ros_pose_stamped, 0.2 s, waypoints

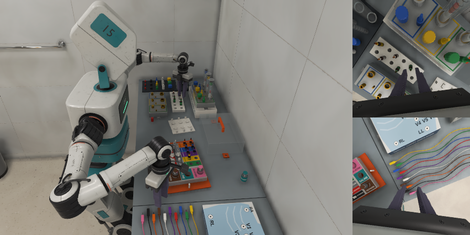R 341 -379 168, 0 0 -100, -43 -90 0, 39. L 411 526 100, 0 -1 -100, 81 -59 0, 29. Base. Camera 398 -1009 994, -1 82 -58, 100 3 2
right_pose: {position: {x: 0.3405, y: -0.3791, z: 0.1679}, orientation: {x: -0.976, y: 0.219, z: 0.001, w: 0.000}}
right_gripper: {position: 0.0388}
left_pose: {position: {x: 0.4115, y: 0.5261, z: 0.0998}, orientation: {x: 0.892, y: 0.452, z: -0.001, w: 0.002}}
left_gripper: {position: 0.0288}
base: {forward: 0.0000, left: 0.0000, turn_left: 0.000}

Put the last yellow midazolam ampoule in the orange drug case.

right_pose: {position: {x: 0.3408, y: -0.3783, z: 0.1681}, orientation: {x: -0.976, y: 0.219, z: 0.001, w: 0.003}}
left_pose: {position: {x: 0.3969, y: 0.6269, z: 0.0960}, orientation: {x: 0.894, y: 0.448, z: -0.001, w: 0.001}}
base: {forward: -0.0001, left: 0.0000, turn_left: 0.000}
